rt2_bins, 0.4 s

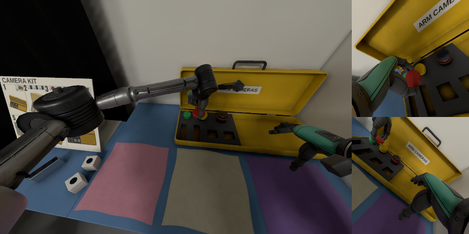R 438 -287 868, 21 5 -98, 96 15 21, 96, tips 15 -12 123, 21 106 124, 4 106 125, -13 107 122, -28 104 102. L 598 -26 864, -2 1 -100, -100 -9 2, 49, tips 15 -14 124, 24 -77 125, 6 -78 125, -10 -42 56, -22 -42 51. Base. Head 8 30. Camera 190 13 1208, 72 12 -68, 14 -99 -3

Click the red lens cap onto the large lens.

0 128 128 128 128 128 128 0 128 128 128 128 128 128 128 128 128 128 128 128 128 128 128 145 67 129 126 130 128 164 128 128 128 128 128 128 128 128 128 128 128 128 128 128 128 128 128 128 128 128
